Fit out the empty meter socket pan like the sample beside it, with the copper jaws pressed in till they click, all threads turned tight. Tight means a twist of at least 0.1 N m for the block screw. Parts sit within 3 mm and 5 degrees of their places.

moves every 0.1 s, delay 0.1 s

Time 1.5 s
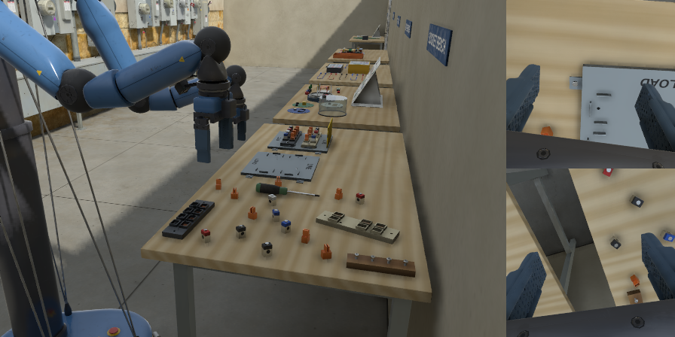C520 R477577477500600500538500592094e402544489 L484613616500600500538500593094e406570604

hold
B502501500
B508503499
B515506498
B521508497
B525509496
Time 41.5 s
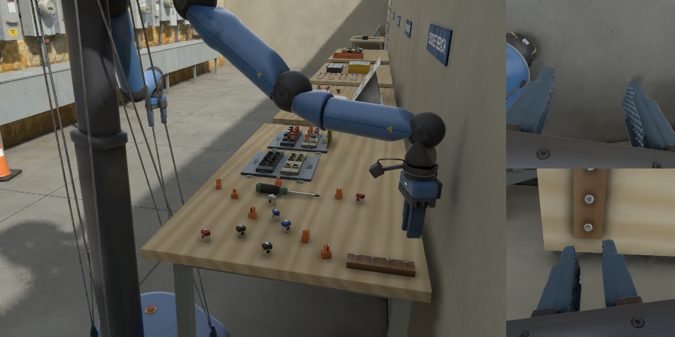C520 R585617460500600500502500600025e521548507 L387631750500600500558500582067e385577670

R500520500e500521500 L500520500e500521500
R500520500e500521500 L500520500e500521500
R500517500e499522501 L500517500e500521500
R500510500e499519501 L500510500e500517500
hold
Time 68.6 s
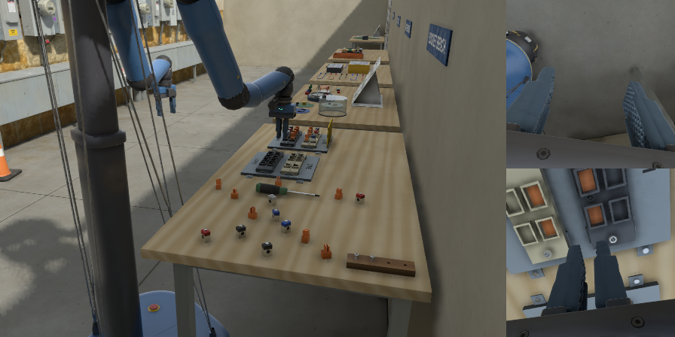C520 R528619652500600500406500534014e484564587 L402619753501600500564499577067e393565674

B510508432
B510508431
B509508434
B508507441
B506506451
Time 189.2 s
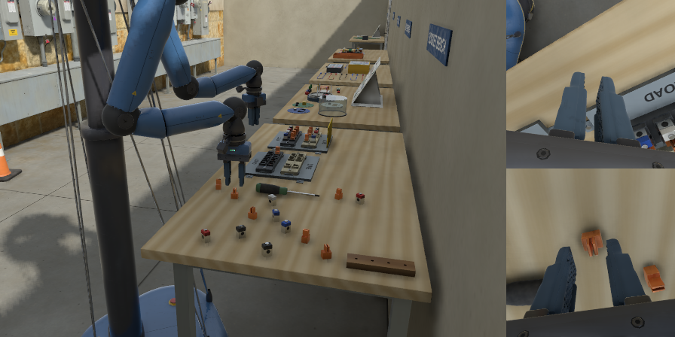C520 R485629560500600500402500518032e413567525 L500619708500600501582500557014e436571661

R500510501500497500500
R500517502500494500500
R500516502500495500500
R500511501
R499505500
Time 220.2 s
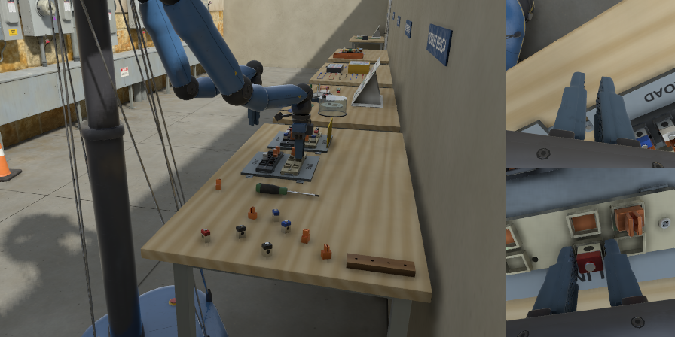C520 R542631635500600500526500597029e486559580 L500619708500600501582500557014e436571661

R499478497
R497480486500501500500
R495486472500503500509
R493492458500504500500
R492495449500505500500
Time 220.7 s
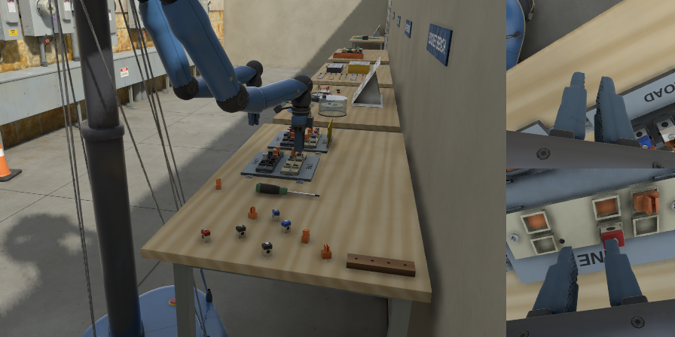C520 R541623629500600500528500596029e482563574 L500619709500600501582500557014e436571661

R491498445500506500500
R491499446499506500500
R491499447499505500500
R491499446499505500500
R491500446499506500500
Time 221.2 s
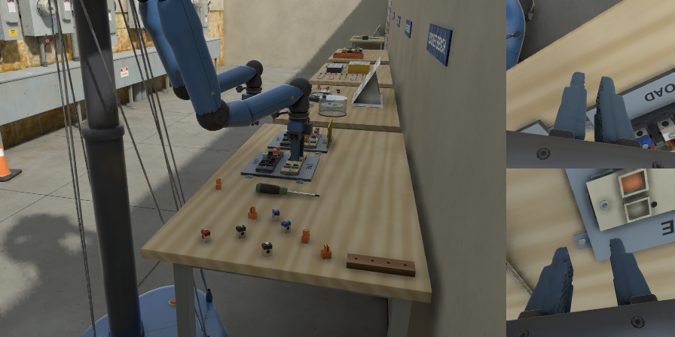C520 R536621597500600500538499592038e470572556 L500619708500600501582500557014e436571661

R491500446500506500500
R491500446500506501500
R491500447499506501500
R492501447499505500500
R492501446499505500500
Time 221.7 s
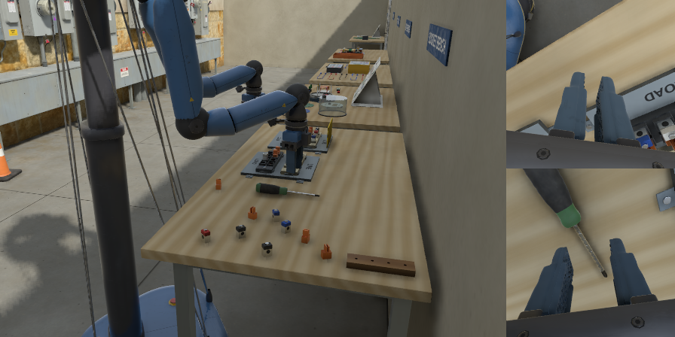C520 R530621568500600501548500587038e457576545 L500619708500600501582500557014e436571661

R492501446499506500500
R492501447499506500500
R491502446499505500500
R491503446499505500500
R492505446499506500500
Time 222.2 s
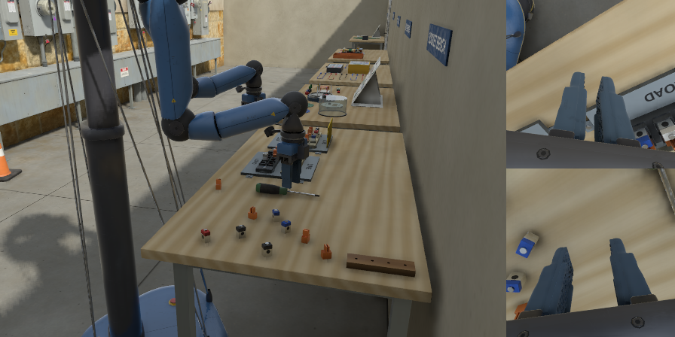C520 R525621538500600501557500582038e447576542 L500619708500600501582500557014e436571661

R493506447499506500500
R492508448499505500500
R493510451499505500500
R495513462499504500500
R497514476499503500500
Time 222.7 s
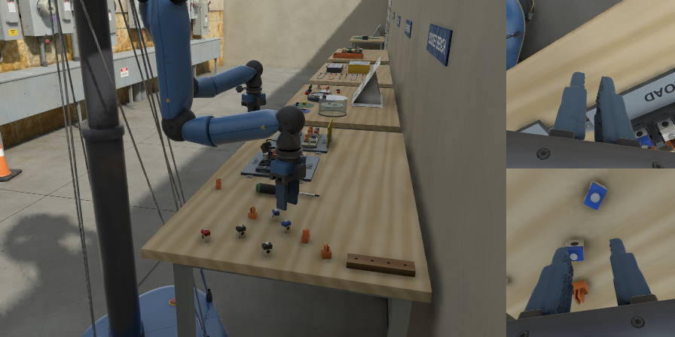C520 R521626511500600501565500576038e448576542 L500619708500600501582500557014e436571661

R499509489
hold
hold
hold
R500510499500507500500
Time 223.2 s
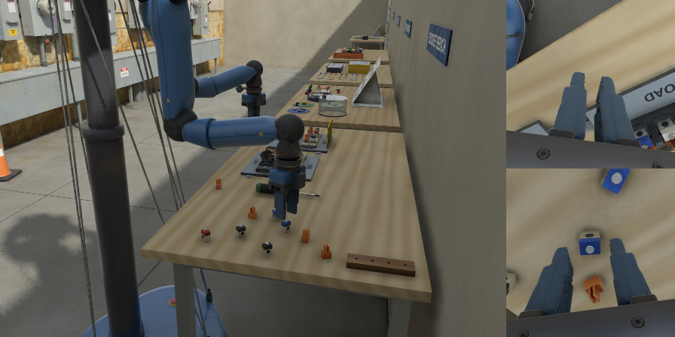C520 R520629507500600500567500575038e449576542 L500619708500600501582500557014e436571661

R500520499500513500500
R500519499500509500500
R500513500
R500506500
hold
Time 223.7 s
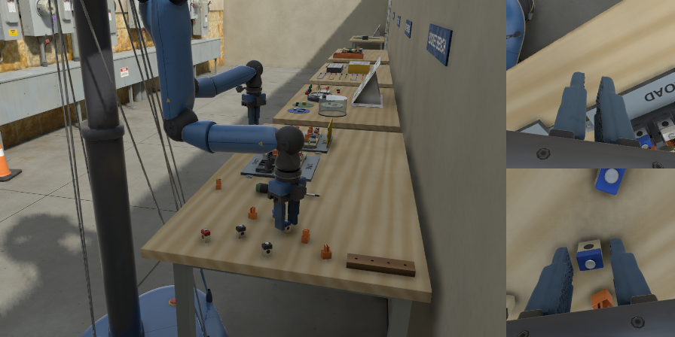C520 R520637506500600500575500566038e449576542 L500619708500600501582500557014e436571661

hold
R500499500500500500462
hold
hold
hold
R500500500
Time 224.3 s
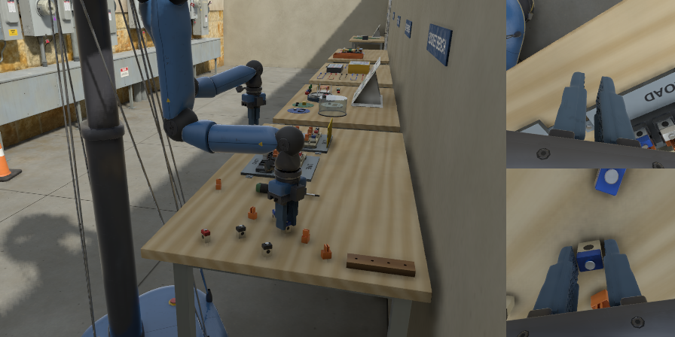C520 R520636506500600500575500566022e449576542 L500619708500600501582500557014e436571661

hold
hold
hold
R500488500
R500477503
R502475516500498500500
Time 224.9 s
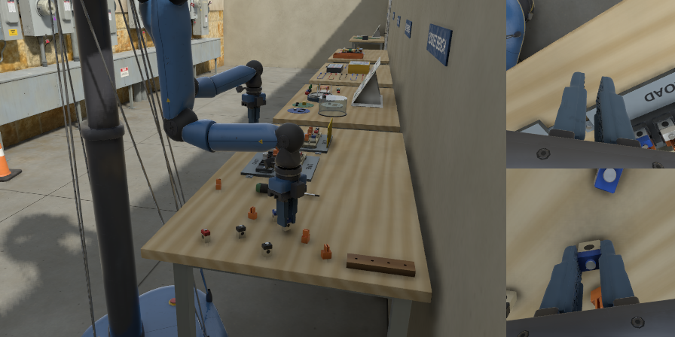C520 R521633506500600500575500566021e449576542 L500619708500600501582500557014e436571661

R504478531500495500500
R506483542500493500500
R507489548501493500500
R507493550501492500500
R507495550501492500500
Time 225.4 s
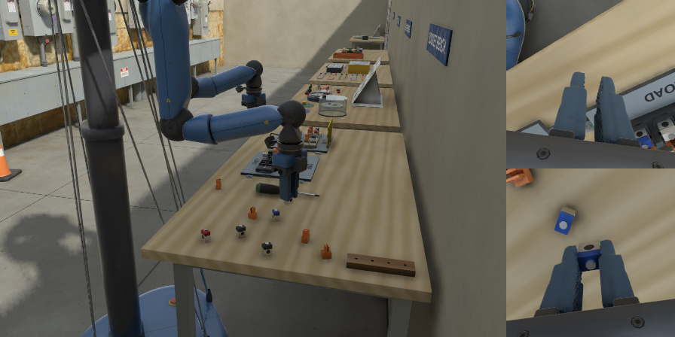C520 R523624527500600499568500573021e446576543 L500619708500600501582500557014e436571661

R508497550501492500500
R508498551501492500500
R507499551501492500500
R507499551501492500500
R508499551501492500500
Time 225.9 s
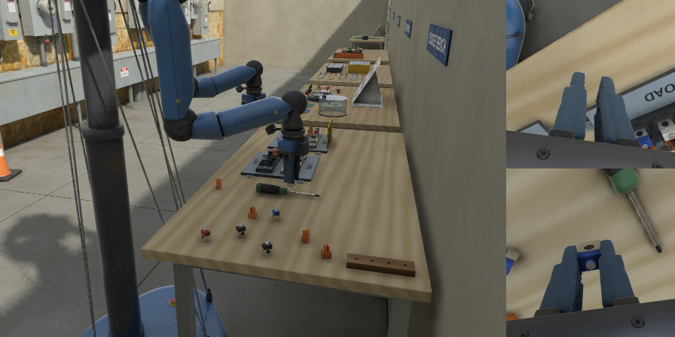C520 R527622551500600499557500582021e449576542 L500619708500600501582500557014e436571661

R508500551500492500500
R508501550500492500500
R508500550501492500500
R508500551501492500500
R508501551501492500500
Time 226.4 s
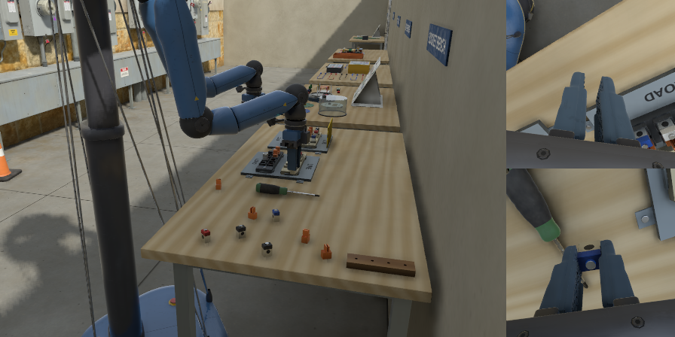C520 R532622582500600499542501591021e459575547 L500619708500600501582500557014e436571661

R508501551501492500500
R507501550501492500500
R507502548500492500500
R507503543500494500500
R504506530501496500500
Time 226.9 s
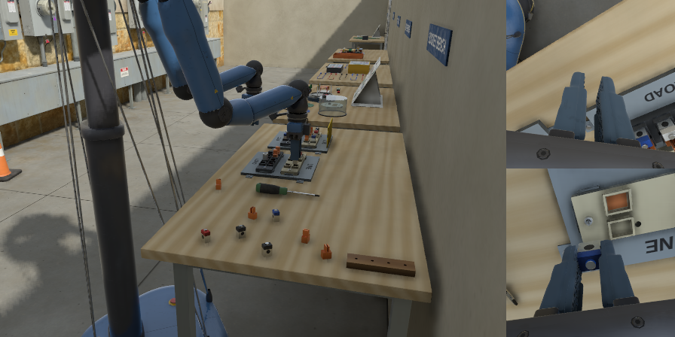C520 R536623609500600499528501596021e471571560 L500619708500600501582500557014e436571661

R502508516
R501506506
hold
hold
hold
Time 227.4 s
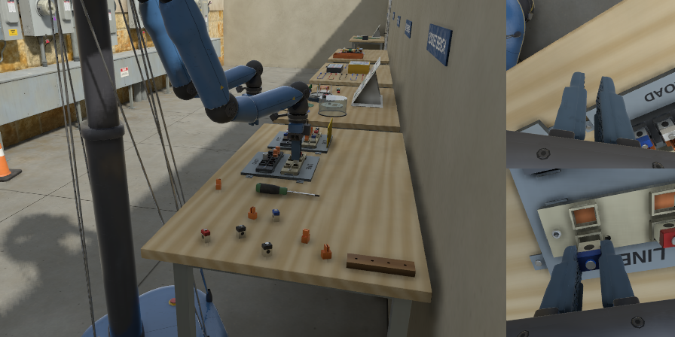C520 R537626616500600500526500597021e475569565 L500619708500600501582500557014e436571661

R499504500
R499507500
R500507500
R500506500
R500506500
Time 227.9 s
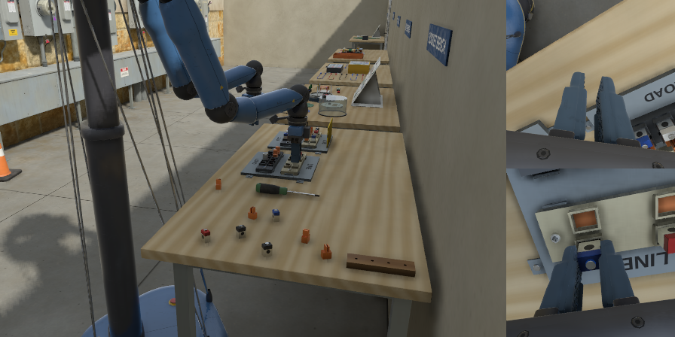C520 R537629616500600500526500597021e475569565 L500619708500600501582500557014e436571661

R500505499
R500502499
R500501500
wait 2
R500501500500500500510
R500501500500500500508
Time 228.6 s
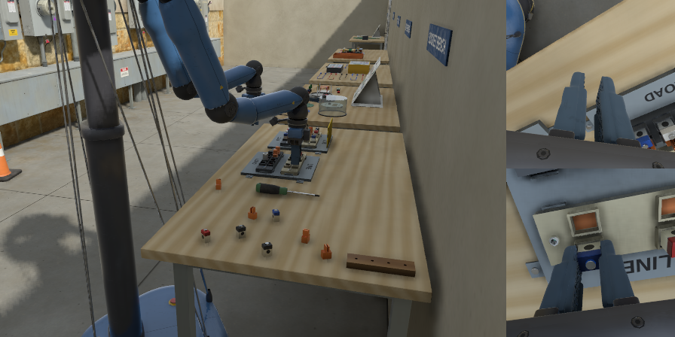C520 R537630616500600500526500597021e475569565 L500619708500600501582500557014e436571661

hold
hold
R500494500
R499483500
R499478493
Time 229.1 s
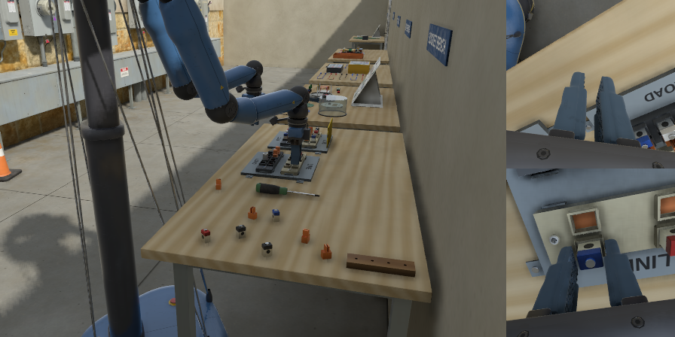C520 R537629616500600500526500597029e475569565 L500619708500600501582500557014e436571661

R499482482
R499489468500501500503
R498494456
R498496450500502500500
R498498448
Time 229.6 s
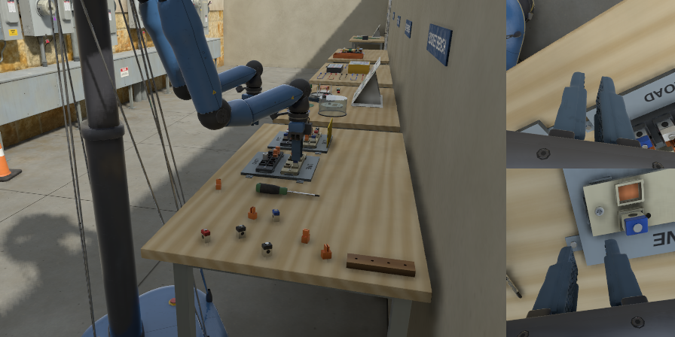C520 R536622600500600500527500596029e470572558 L500619708500600501582500557014e436571661

R498499448499502500500
R498499449
R498499450499501500500
R498499449499502501500
R498500448
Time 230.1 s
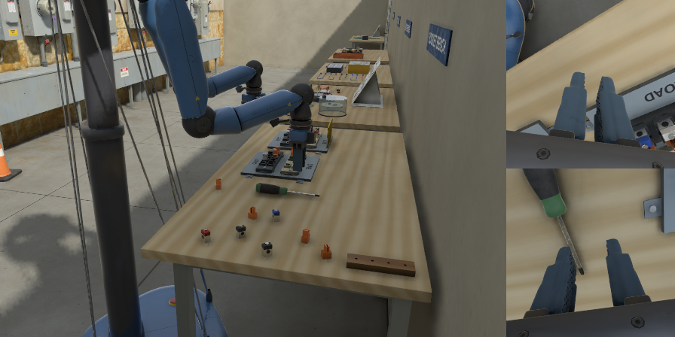C520 R535621572500600500530500595032e461575547 L500619708500600501582500557014e436571661

R499500448500502500500
R499500449
R498500449499502500500
R498501449499502500500
R499501448
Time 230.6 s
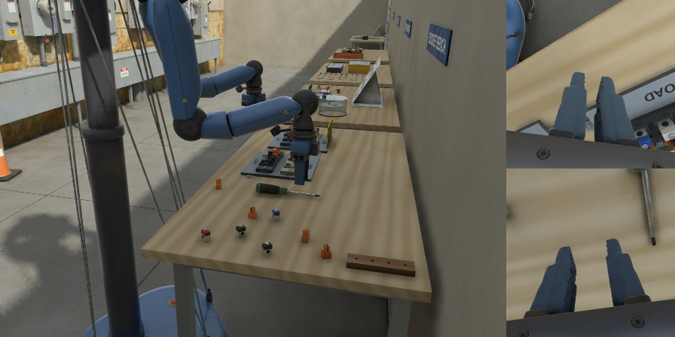C520 R534621543500600501534500594032e455576542 L500619708500600501582500557014e436571661

R499502448499502500500
R499502448
R499503448499502500500
R500504449
R499507450499501500500
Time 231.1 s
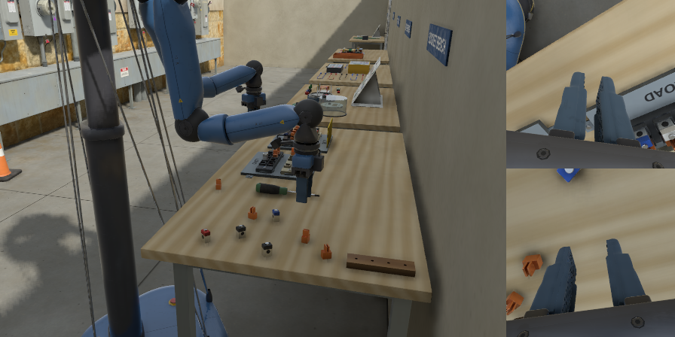C520 R533622518500600501537499593032e457576539 L500619708500600501582500557014e436571661

R499509450499502500500
R499511459
R500513472499501500500
R501511485
R501505495
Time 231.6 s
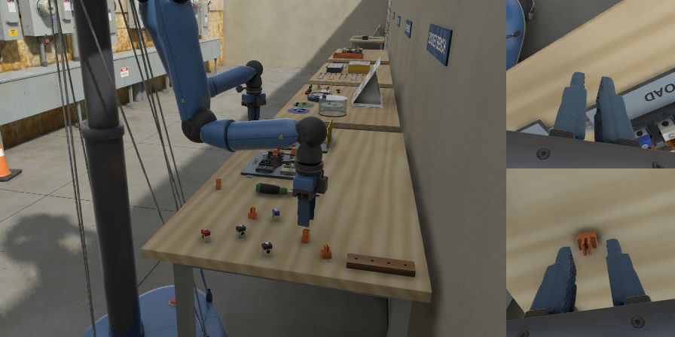C520 R532628494499600500539500592032e463575534 L500619708500600501582500557014e436571661

hold
hold
hold
R500510500500503499500
R500519499500506499500
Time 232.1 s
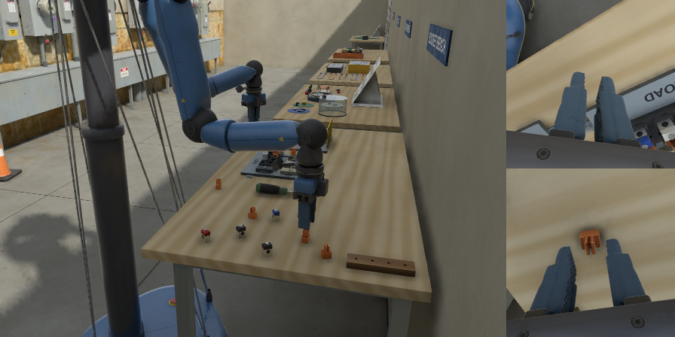C520 R532629494500600500539500592032e463574533 L500619708500600501582500557014e436571661

R500517499
R500510500
R500505500
hold
hold
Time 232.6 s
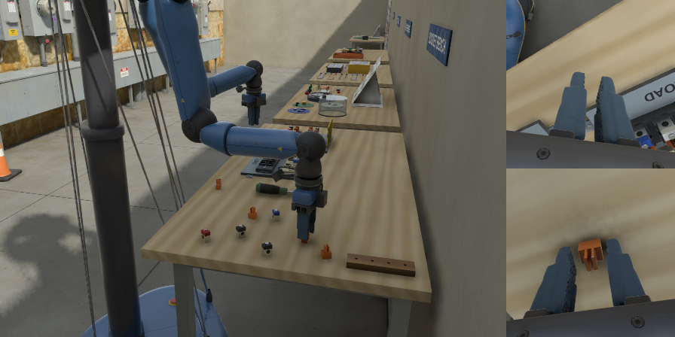C520 R532636493500600500544500590032e463575534 L500619708500600501582500557014e436571661

R500499500500501500468
hold
hold
hold
hold
hold
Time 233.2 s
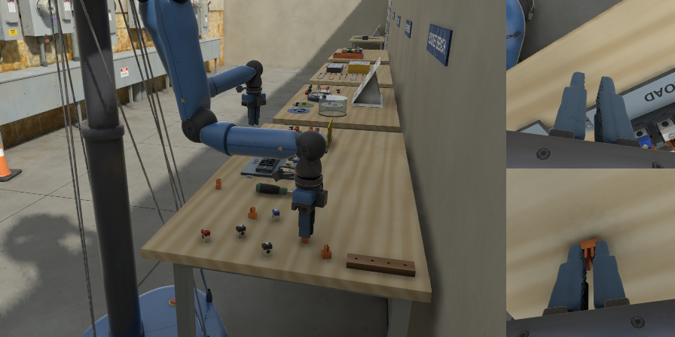C520 R532636493500600500545500590010e463575534 L500619708500600501582500557014e436571661

hold
hold
R500488501
R500475503500499500500
R500471514
R500473528500499500500
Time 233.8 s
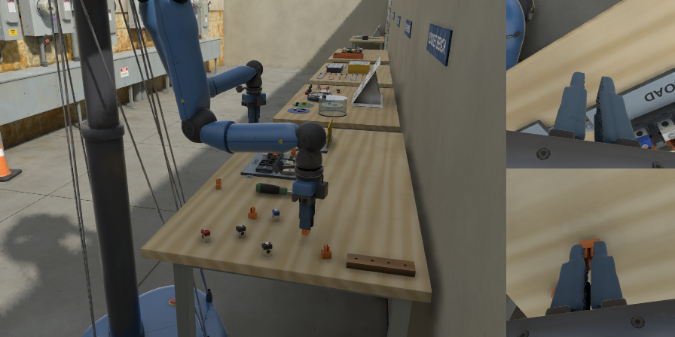C520 R532629495501600500544500590009e462575534 L500619708500600501582500557014e436571661

R500478541500498500500
R500484549501498500500
R501488552501498500500
R501491553501498501500
R501494553501498500500
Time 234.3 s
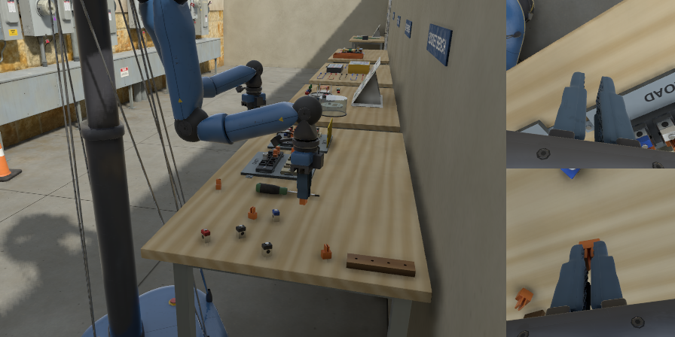C520 R533619519501600499541500591009e457576539 L500619708500600501582500557014e436571661

R501496553501498500500
R501497554501498500500
R501498554501498500500
R501499554501498500500
R501499554500498500500
